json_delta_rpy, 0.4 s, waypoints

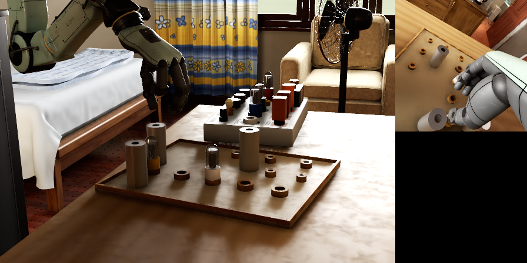R 485 -152 150, 0 1 -100, 94 -34 0, 37, tips 19 28 149, 31 84 150, 8 84 150, -13 48 79. Camera 911 -1252 433, -29 91 -28, 95 30 -2

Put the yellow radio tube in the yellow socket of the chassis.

{"arm": {"position": {"x": -14.8, "y": -38.6, "z": -18.3}, "rotation": {"roll": -0.4, "pitch": 0.0, "yaw": -6.3}, "thumb": {"thumb_x": 0.1, "thumb_y": 0.1, "thumb_z": 0.0}, "index": {"index_x": 0.0, "index_y": -0.1, "index_z": 0.0}, "middle": {"middle_x": 0.0, "middle_y": -0.1, "middle_z": 0.0}, "ring": {"ring_x": -0.1, "ring_y": 0.5, "ring_z": -0.6}}}
